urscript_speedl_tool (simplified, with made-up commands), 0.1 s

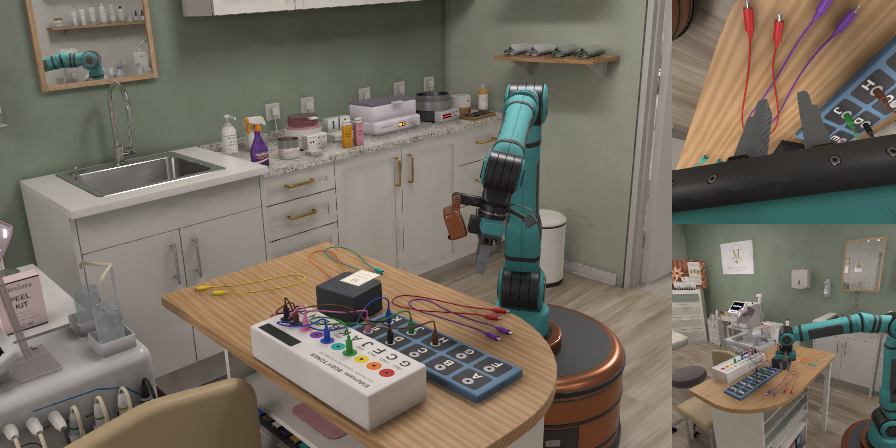R 295 606 1452, -21 98 1, -10 -1 -100, 28. Base. Camera 740, -2 32 95, 100 6 0

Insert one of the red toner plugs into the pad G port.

speedl(in_tool([0.045, -0.086, 0.043, -0.03, 0.87, 0.94]), a=5)
rq_move(190)
set_base([0.000, 0.000, 0.00])
